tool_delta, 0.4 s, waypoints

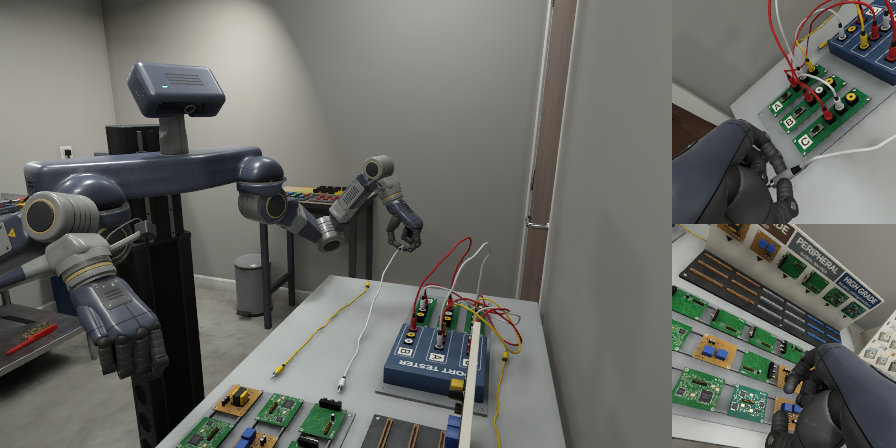R -265 348 518, 0 100 0, 82 0 -57, 10, tips 17 29 107, 18 64 108, 7 43 74, -10 41 66, -21 39 60. L 177 377 1130, -15 99 -1, -87 -12 48, 0, tips 18 -37 105, 19 -56 107, 6 -45 63, -10 -43 56, -22 -42 51. Base. Camera 508, 0 26 97, 100 0 0

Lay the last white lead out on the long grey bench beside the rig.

R500500500500500500501t500500500i500500500m500500500l499500499 L461506589507493482501t504477485i506525478r500501500l500500500 B500500500
